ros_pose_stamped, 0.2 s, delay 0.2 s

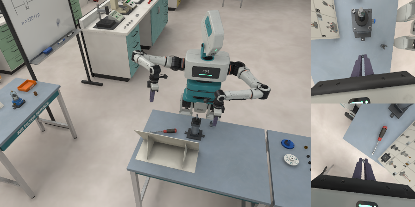R 375 -373 261, 6 -13 -99, 92 40 0, 9. L 443 100 160, 0 1 -100, -100 -2 0, 9. Base. Camera 1636 -54 1348, -74 -17 -65, -20 98 -3
right_pose: {position: {x: 0.3748, y: -0.3727, z: 0.2606}, orientation: {x: 0.547, y: 0.834, z: -0.038, w: 0.058}}
right_gripper: {position: 0.0090}
left_pose: {position: {x: 0.4427, y: 0.1004, z: 0.1603}, orientation: {x: -0.714, y: 0.700, z: 0.003, w: 0.003}}
left_gripper: {position: 0.0090}
base: {forward: 0.0000, left: 0.0000, turn_left: 0.000}

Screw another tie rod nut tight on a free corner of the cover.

right_pose: {position: {x: 0.3748, y: -0.3728, z: 0.2605}, orientation: {x: 0.547, y: 0.834, z: -0.037, w: 0.058}}
right_gripper: {position: 0.0004}
left_pose: {position: {x: 0.4546, y: 0.0125, z: 0.2035}, orientation: {x: -0.646, y: 0.763, z: 0.002, w: 0.001}}
left_gripper: {position: 0.0002}
